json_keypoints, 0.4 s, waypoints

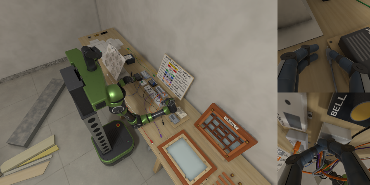R 592 -190 65, -2 64 -77, -93 -30 -23, 0, tips 0 -8 143, 12 -4 142, -12 13 147. L 490 316 27, 26 73 -63, 90 -42 -11, 22, tips 0 20 145, 12 -19 147, -12 -19 147. Base. Camera -102 -810 1360, 33 52 -79, 85 -53 0
{"right": {"points": [594.9, -266.8, 157.3, 601.2, -186.6, 67.7, 582.7, -192.7, 63.2], "thumb": [0.0, -7.7, 143.3], "index": [11.5, -4.3, 141.5], "middle": [-11.5, 13.2, 146.8]}, "left": {"points": [458.3, 228.1, 103.1, 508.7, 306.8, 25.0, 471.0, 324.5, 29.6], "thumb": [0.0, 20.1, 145.1], "index": [11.5, -18.9, 146.6], "middle": [-11.5, -18.9, 146.7]}, "base": [0.0, 0.0, 0.000]}

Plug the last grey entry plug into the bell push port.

{"right": {"points": [594.8, -267.3, 158.3, 601.2, -187.1, 68.7, 582.6, -193.1, 64.2], "thumb": [0.0, 13.8, 131.4], "index": [11.5, -12.6, 136.3], "middle": [-11.5, -10.0, 135.7]}, "left": {"points": [443.5, 228.8, 101.6, 494.1, 307.4, 23.3, 455.6, 325.3, 28.1], "thumb": [0.0, 21.2, 145.8], "index": [11.5, -18.5, 146.6], "middle": [-11.5, -19.1, 146.8]}}
